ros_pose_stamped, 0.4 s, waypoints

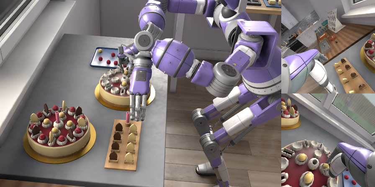R 566 64 887, 0 0 -100, 94 -34 0, 9, tips 15 28 125, 16 60 126, 7 44 70, -10 41 62. L 561 442 983, -1 0 -100, -18 -98 0, 96, tips 15 12 123, 21 -106 124, 4 -106 125, -13 -107 122. Base. Camera 678 1414 1756, -11 -80 -59, -99 10 4
right_pose: {position: {x: 0.5662, y: 0.0642, z: 0.8872}, orientation: {x: -0.820, y: -0.573, z: 0.000, w: 0.001}}
right_gripper: {position: 0.0088}
right_thumb: {thumb_x: 0.0155, thumb_y: 0.0280, thumb_z: 0.1250}
right_index: {index_x: 0.0159, index_y: 0.0598, index_z: 0.1263}
right_middle: {middle_x: 0.0067, middle_y: 0.0437, middle_z: 0.0699}
right_ring: {ring_x: -0.0102, ring_y: 0.0411, ring_z: 0.0618}
left_pose: {position: {x: 0.5606, y: 0.4422, z: 0.9830}, orientation: {x: 0.996, y: -0.093, z: -0.003, w: 0.000}}
left_gripper: {position: 0.0960}
left_thumb: {thumb_x: 0.0151, thumb_y: 0.0120, thumb_z: 0.1231}
left_index: {index_x: 0.0211, index_y: -0.1057, index_z: 0.1242}
left_middle: {middle_x: 0.0040, middle_y: -0.1062, middle_z: 0.1253}
left_ring: {ring_x: -0.0125, ring_y: -0.1069, ring_z: 0.1215}
base: {forward: 0.0000, left: 0.0000, turn_left: 0.000}

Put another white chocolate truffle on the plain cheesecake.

right_gripper: {position: 0.0129}
right_thumb: {thumb_x: 0.0153, thumb_y: 0.0250, thumb_z: 0.1252}
right_index: {index_x: 0.0147, index_y: 0.0629, index_z: 0.1265}
right_middle: {middle_x: 0.0067, middle_y: 0.0437, middle_z: 0.0697}
right_ring: {ring_x: -0.0102, ring_y: 0.0404, ring_z: 0.0631}
left_pose: {position: {x: 0.5600, y: 0.4424, z: 0.9830}, orientation: {x: 0.996, y: -0.093, z: -0.003, w: 0.000}}
base: {forward: 0.0000, left: 0.0005, turn_left: 0.000}
